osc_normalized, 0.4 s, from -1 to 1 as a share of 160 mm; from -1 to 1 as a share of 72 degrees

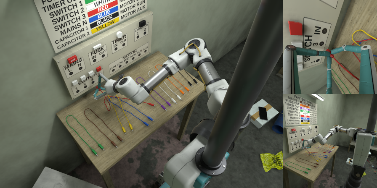R 704 -20 94, 77 19 -61, -64 22 -73, 6, tips 0 -5 165, 11 4 168, -11 4 168. Base. Camera -17 295 1036, 44 -41 -80, -66 -75 1

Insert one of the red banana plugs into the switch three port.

[0.038, -0.007, 0.006, 0.000, 0.000, 0.008, 1.00, 0.000, 0.000, 0.000, 0.000, 0.000, 0.000, 0.000, 0.000, 0.000, 0.000, 0.000, 0.000]
